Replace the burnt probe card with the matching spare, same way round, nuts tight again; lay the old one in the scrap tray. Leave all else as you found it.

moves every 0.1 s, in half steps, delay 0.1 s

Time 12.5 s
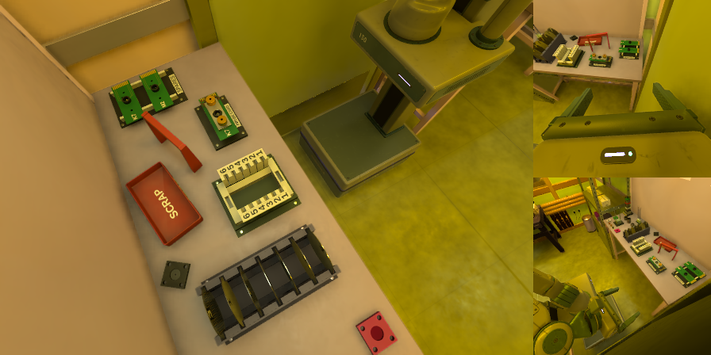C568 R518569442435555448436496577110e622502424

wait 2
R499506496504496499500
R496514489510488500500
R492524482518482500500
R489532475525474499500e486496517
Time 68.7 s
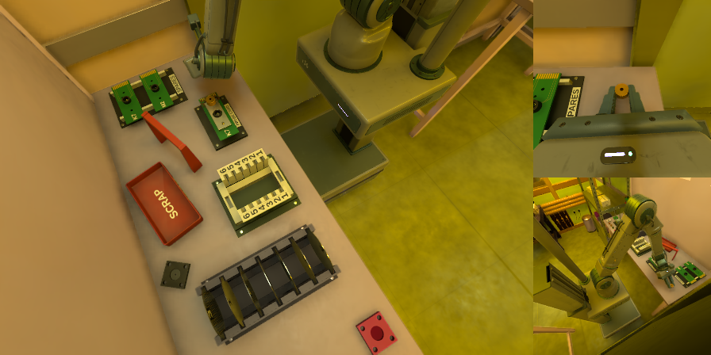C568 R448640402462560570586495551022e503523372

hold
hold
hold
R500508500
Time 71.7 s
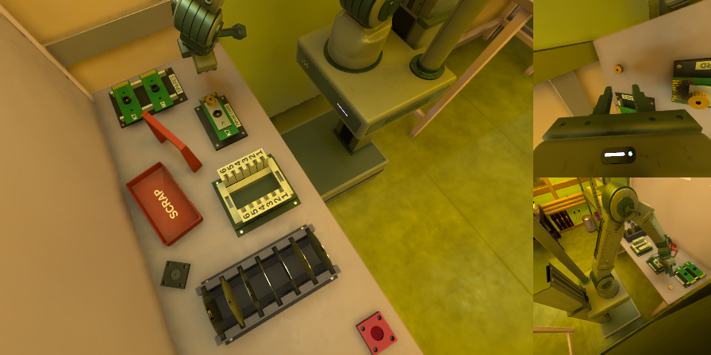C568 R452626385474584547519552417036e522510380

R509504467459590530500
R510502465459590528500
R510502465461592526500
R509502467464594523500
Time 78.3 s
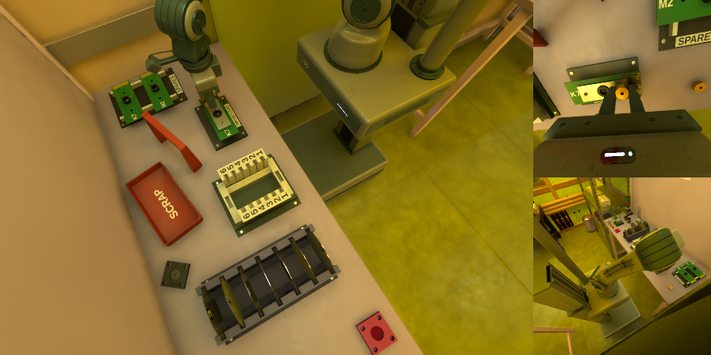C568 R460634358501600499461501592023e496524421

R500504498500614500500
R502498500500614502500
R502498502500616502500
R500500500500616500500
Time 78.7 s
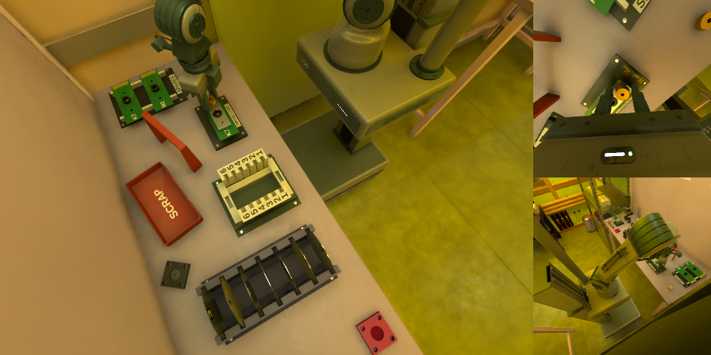C568 R460635358500600499540500592033e500520413

R500500500500614500500
R500498500500614502500
R500498500500614502500e517486471
R500500500498614500500
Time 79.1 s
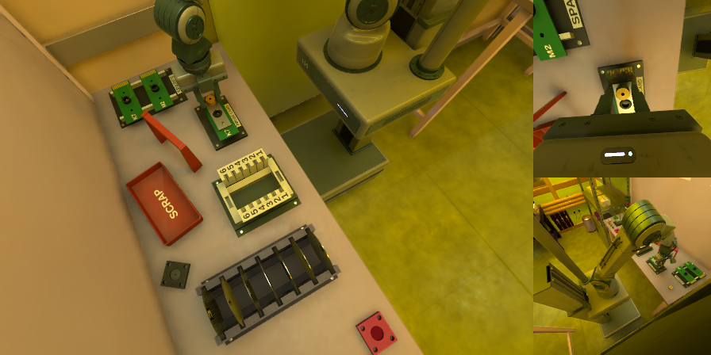C568 R460635358500600500595500532033e504516405

R500500502498614500500
R500498500500614500500
R502498498500614500500
R500500500500616502500
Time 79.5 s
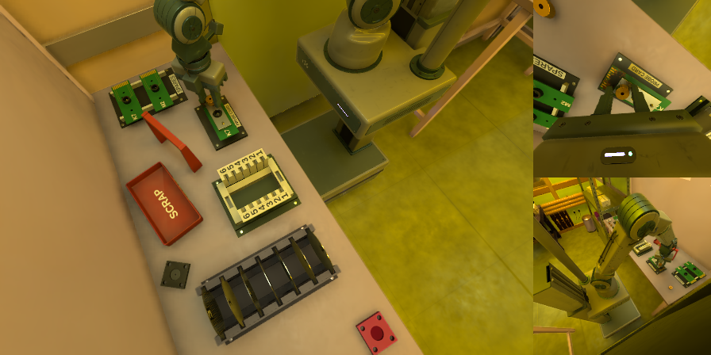C568 R460635358501600499587499451033e508514399

R500500500500616502500
R500498500500614500500
R500500500498614500500
R500500500500614500500
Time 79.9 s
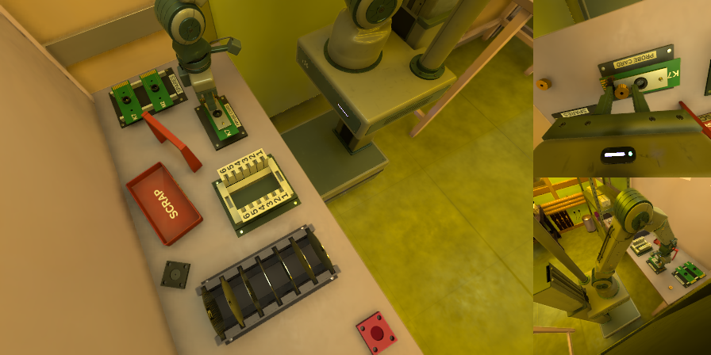C568 R460635358501600500522499403033e511512392

R502500500500614500500
R502500500500614500500
R500500500500614502500
R500498500500614502500
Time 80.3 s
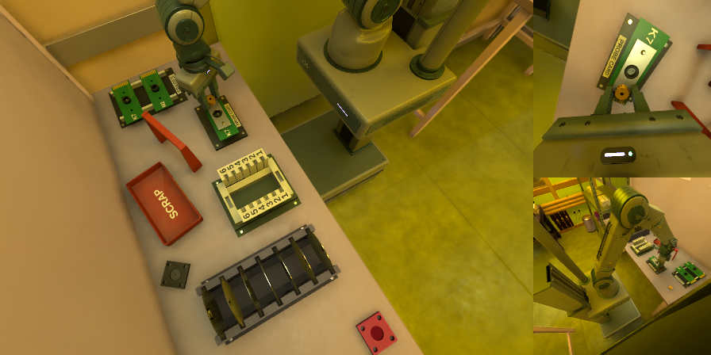C568 R460635358501600500443500418033e513512386

R500498500500614500500
R500500500498616500500e508500481
R500500500500616500500
R502500500500614500500
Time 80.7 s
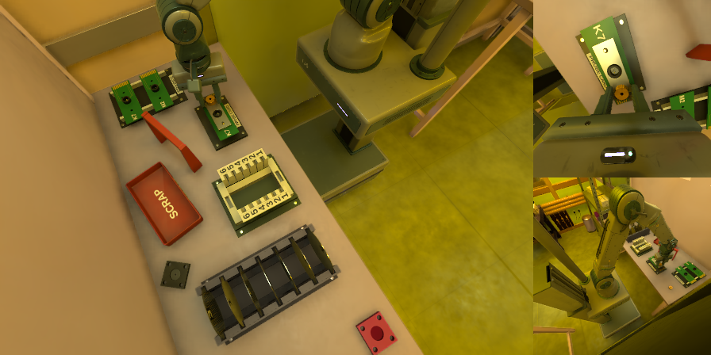C568 R460635358501600499401501487033e516512381

R500500498500614500500
R500500500500608500467
R500500500500572500500
R502500500500532502500
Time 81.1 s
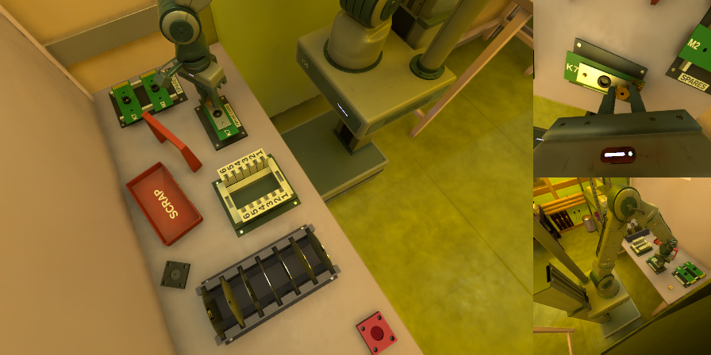C568 R460635358501600499421501561023e518512375

R502500500500506500500
R502500500500488500500
R502500500500446500500
R500500500500408500500
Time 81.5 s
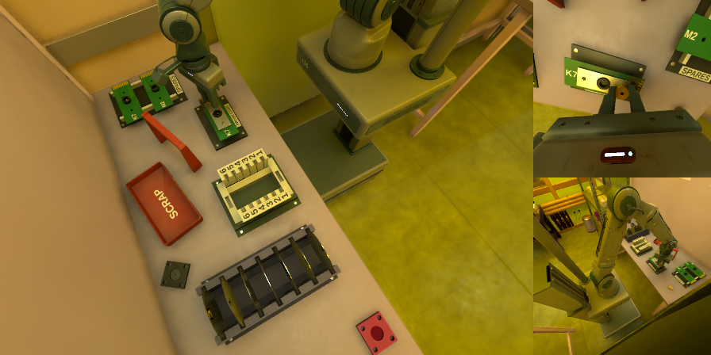C568 R460635358501600499420501561022e519512375

R500500500500388500500
R500500500500384500500
R500500500502384500500e487498532
R500500500502386500500
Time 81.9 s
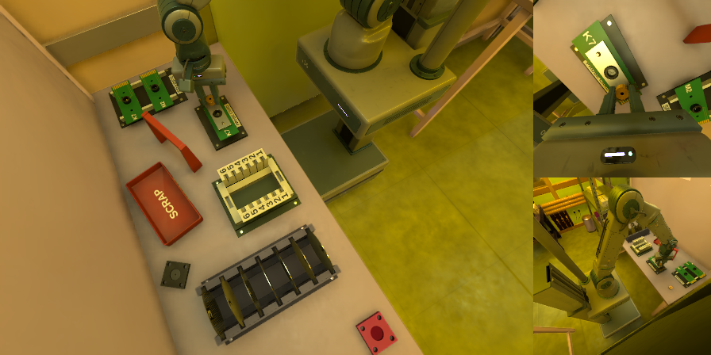C568 R460635358501600499401501485022e517512380

R500500500500386500500
R500500500500386500500
R500500500500386500500
R500500500502386500500
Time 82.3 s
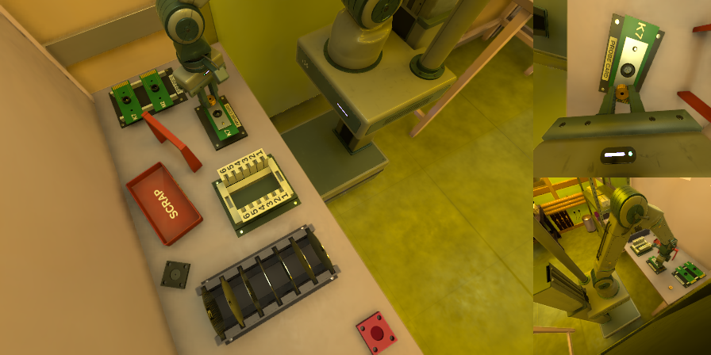C568 R460635358501600499444500417022e514512386

R500500500502384500500
R498502500502384498500
R498502500502386498500
R498502500502386500500
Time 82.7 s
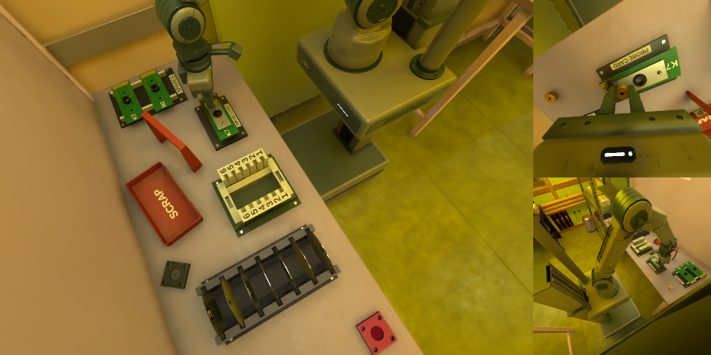C568 R460635358501600499524499403022e512512391

R498502500502386500500e482506533
R498502500502386500500
R498502500502384500500
R498502500502384500500
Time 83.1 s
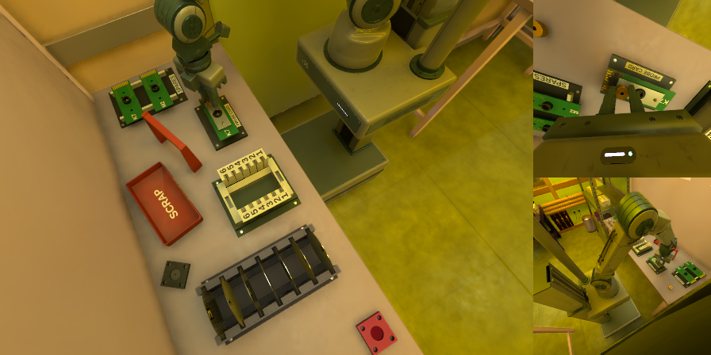C568 R460635358501600499588499452022e509513397

R498502500502386500500
R498502500502386500500
R498504500502386500500
R498504500502384498500
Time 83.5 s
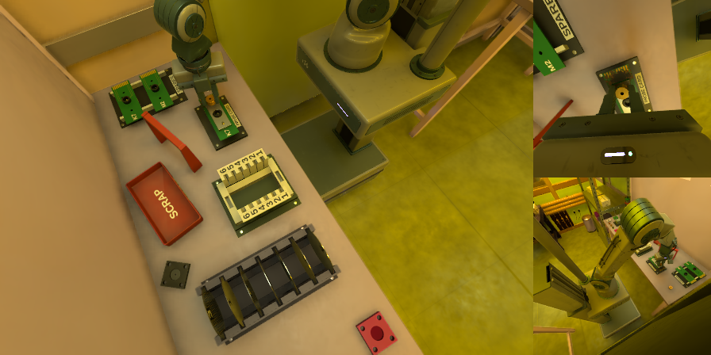C568 R460635358501600499594500533022e505515404

R498504500502384498500e475520539
R498504500502386500500
R498504500500386500500
R498504500500386498500
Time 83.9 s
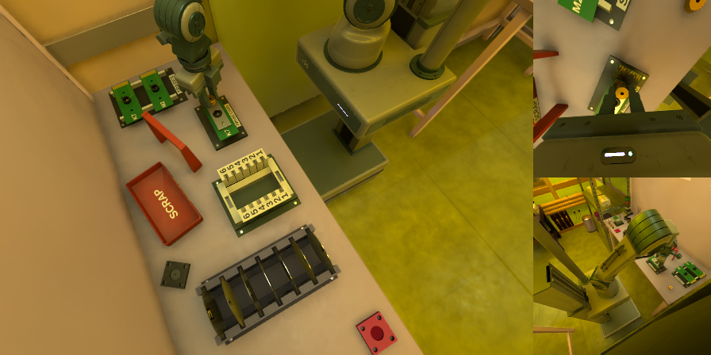C568 R460634358501600499539500592022e501518411

R498504500502386498500
R498506500502392498500e470532541
R498504500502430500500
hold
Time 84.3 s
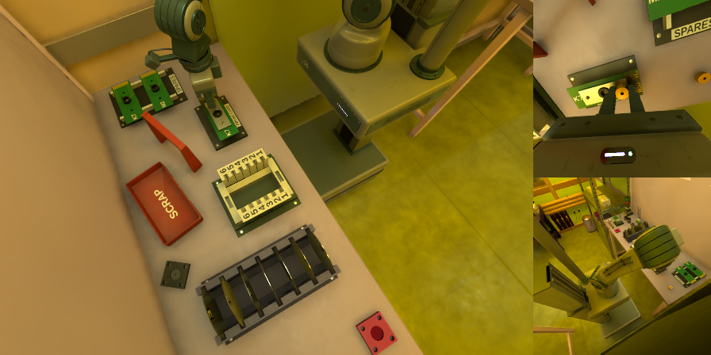C568 R460634358501600499463501593022e496523420

hold
hold
R498506500500546500511
R498506500500594500500
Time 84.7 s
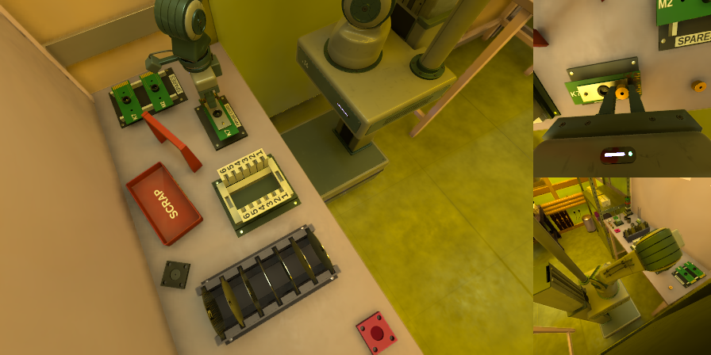C568 R460634358501600499461501592022e496524421

R498506500500616500500
R502500500500616500500
R502498502500614502500
R500498500500614502500
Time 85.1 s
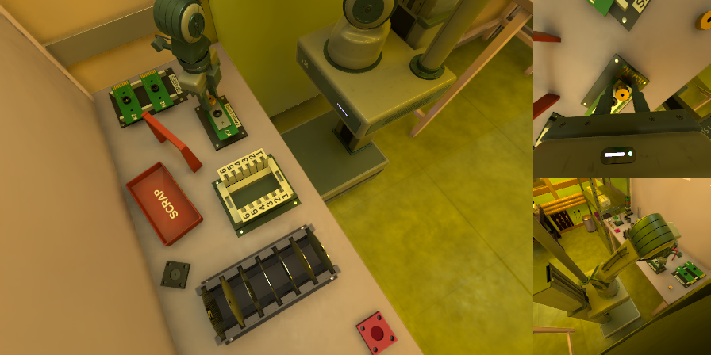C568 R460635358501600499540500591033e499520413

R500498500500614500500
R500500500500616500500
R500500500500616500500
R502498500500614500500
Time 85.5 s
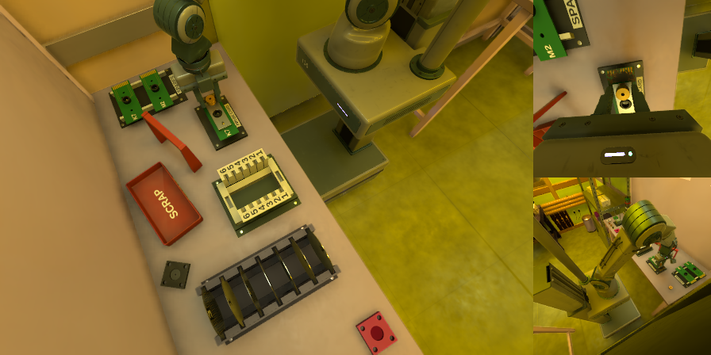C568 R460635358501600499595499531033e504516405

R500498500500614502500
R500500500500614502500
R500500500500614500500
R500500500498614500500
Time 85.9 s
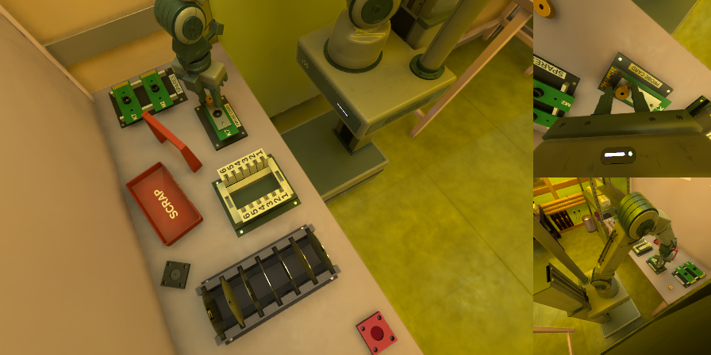C568 R460635358501600500587499451033e508513398

R500498500498614502500
R502498500500614502500e513496478
R502500500500614500500
R500500500500614500500
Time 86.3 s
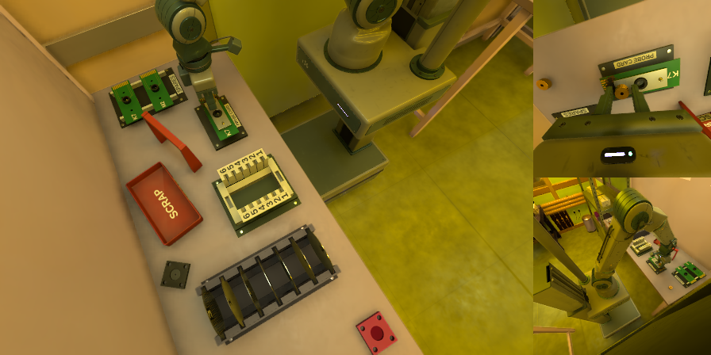C568 R460635358500600499523499403033e511512392

R500500500500616500500
R500500500500616500500
R500500500498614500500
R500498500498614502500
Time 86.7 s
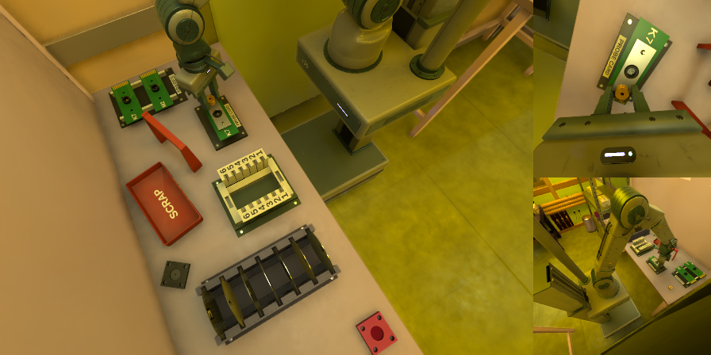C568 R460635358501600500443500418033e513512387

R500498500500614500500
R500500500500614500500
R500502500500614500500
R502500500500614500500
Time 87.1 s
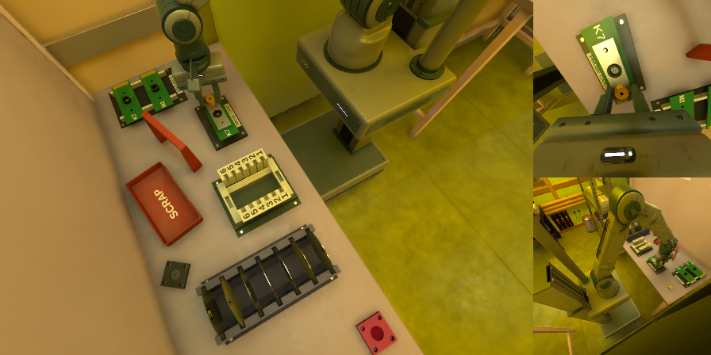C568 R460635358501600499401501487033e516512381

R502498500500614500500
R500500500500608500467
R500500500500572500500
R500500498500532500500
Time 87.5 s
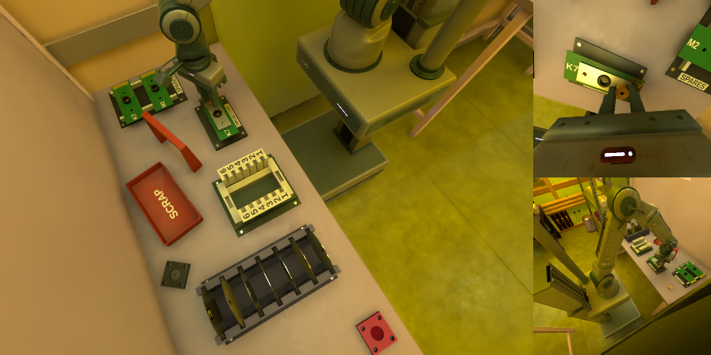C568 R460635358501600499420501561022e518512375

R500500498500506500500
R500500498500488500500
R500500498500448500500e492498519
R500500500500408500500
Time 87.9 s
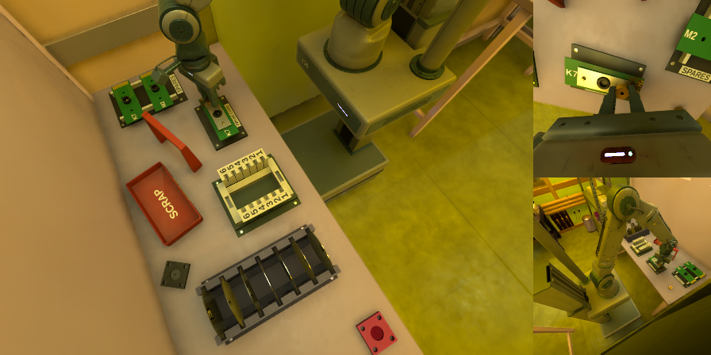C568 R460635358501600499421501561022e519512375

R500500500500388500500
R500500500500384500500
R500500500500384500500
R500500500500384500500
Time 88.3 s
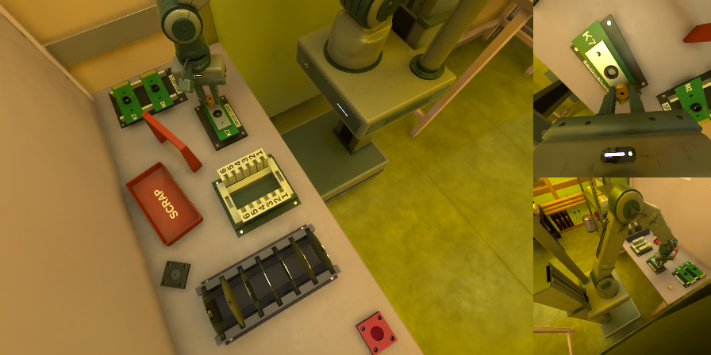C568 R460635358501600499401501486022e517512380

R500500500500384500500
R500500500500386500500
R500500500500386500500
R500500500500384500500e487502530
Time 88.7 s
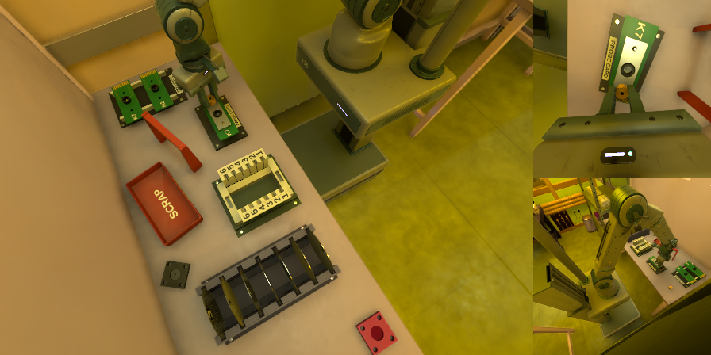C568 R460635358501600499444500417022e514512385

R500500500502384500500
R500500500502386500500
R500500500502386500500
R500500500502386500500
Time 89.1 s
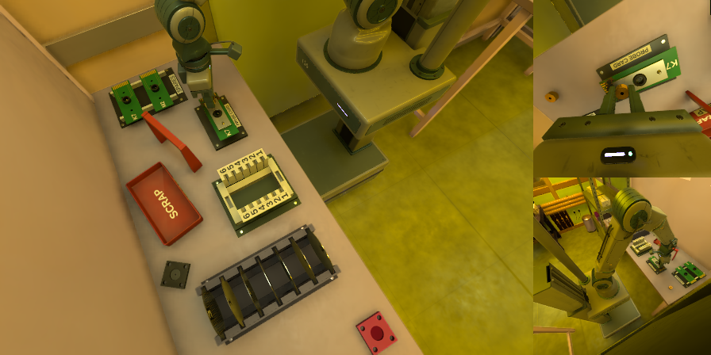C568 R460635358501600499524499403022e512512391

R500500500502386500500e483506531
R500500500502386498500
R500500500502384498500
R498500500502384500500
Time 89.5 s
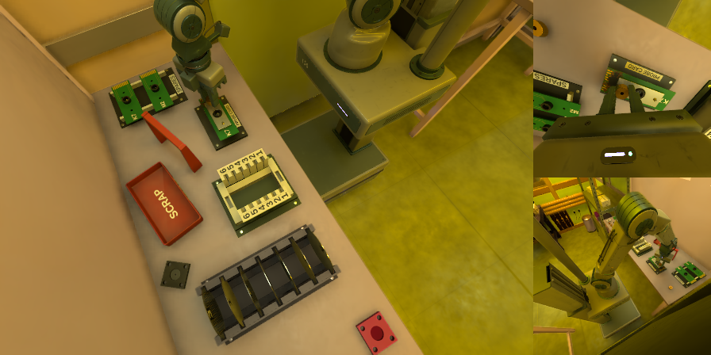C568 R460635358501600499588499452022e509513397

R498500500502386500500
R498500500502386500500
R498500500502386500500
R498500500500386500500
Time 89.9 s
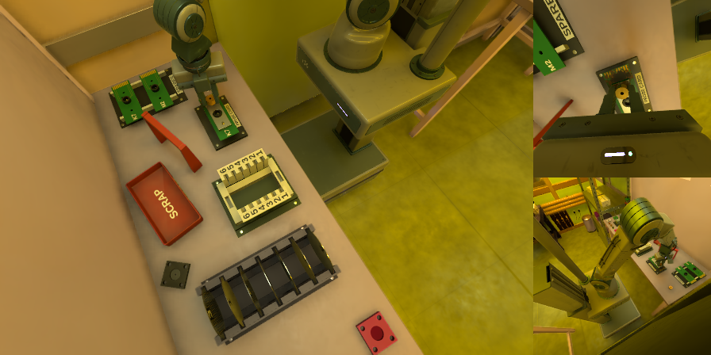C568 R460634358501600499594499533022e506515403

R498500500500386498500e478518542
R498500500502384498500
R498500500502384500500
R498500500500386500500
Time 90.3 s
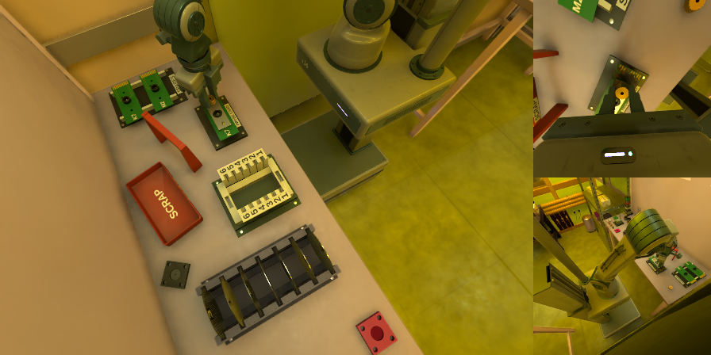C568 R460634358501600500539500592022e502518411

R498500500500386498500e471528545
R498500500502394498500
R498500500502432500500
R498500500500474500500
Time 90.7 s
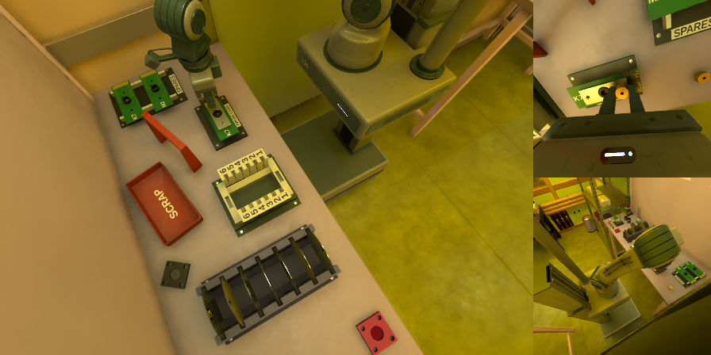C568 R460634358501600499464501593022e497523420

hold
hold
R498502500500546500511
R498504500500594500500
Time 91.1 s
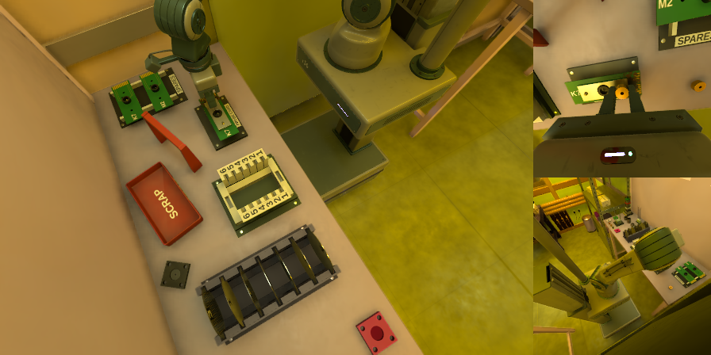C568 R460634358501600499461501592022e496524421

R498506500500616500500
R500504500500616502500
R502500500500616502500
R502498500500614500500
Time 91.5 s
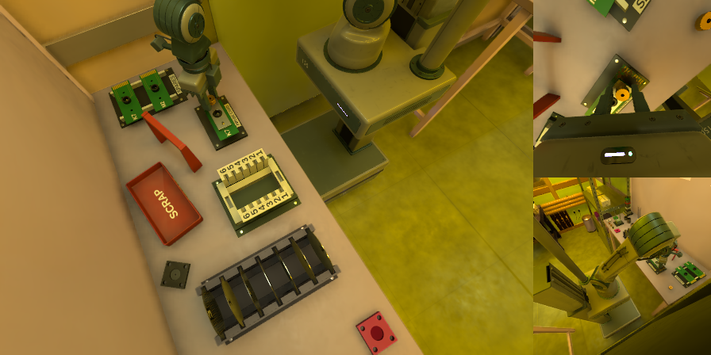C568 R460635358501600499540500592033e500519413

R500500500500614500500
R500500500500614502500
R500498500500614502500
R502498500500616500500
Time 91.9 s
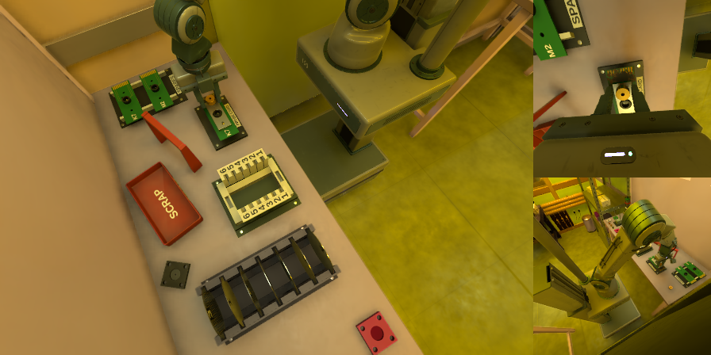C568 R460635358501600500595500532033e505515404

R500500500498616500500
R500500500500614502500
R500498500500614500500
R500498500500614500500e511496478
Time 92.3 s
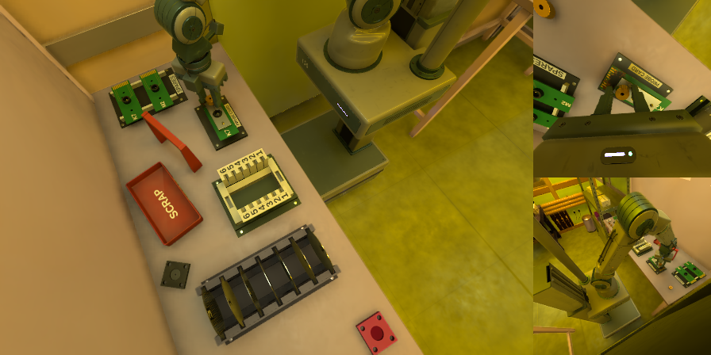C568 R460635358501600500587499451033e508513397

R500500500500614502500
R500500500500614502500
R500500498498614500500
R500500500498614500500
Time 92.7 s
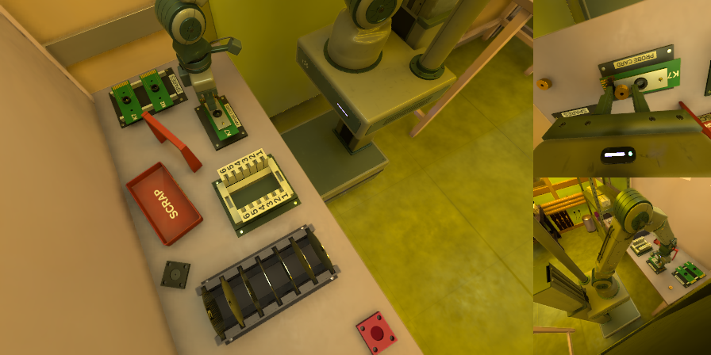C568 R460635358501600500523500403033e511512392

R500500502500614500500
R502498500500614500500
R500498500500616500500
R500500500500616502500
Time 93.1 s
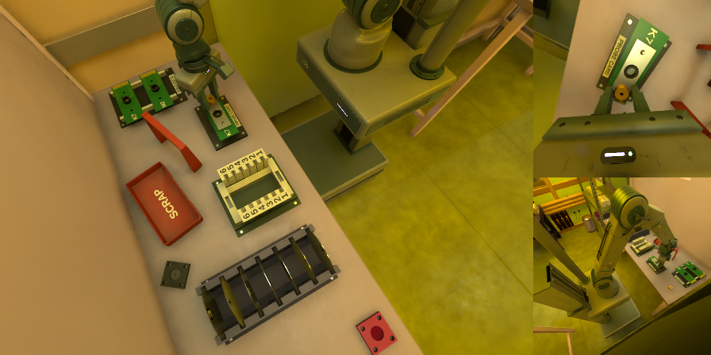C568 R460635358501600499443500418033e514512386

R500500500500614502500
R502500500500614500500
R502500500500614500500
R500500500500614500500
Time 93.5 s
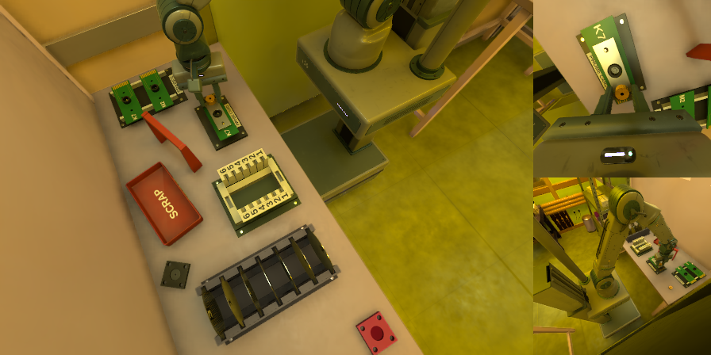C568 R460635358501600500401501487033e516512381

R500500500500614500500
R500500500500608500467e508502481
R500500500500572502500
R500500500500532500500
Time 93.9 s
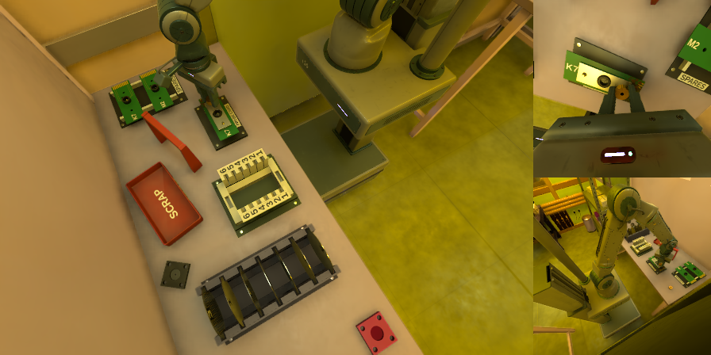C568 R460635358501600500421501561022e518512375

R500500500500506500500
R500500500500488500500
R500500500500448500500
R500500500500408500500
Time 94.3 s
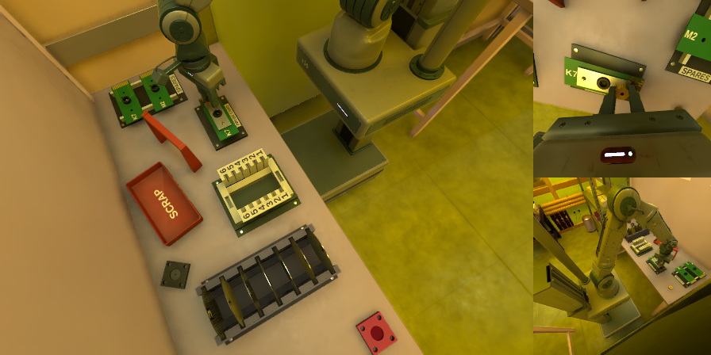C568 R460635358501600500420501560022e519513375

R500498500500388500500
R500498500500386500500
R500498500500386500500
R500498500500386500500
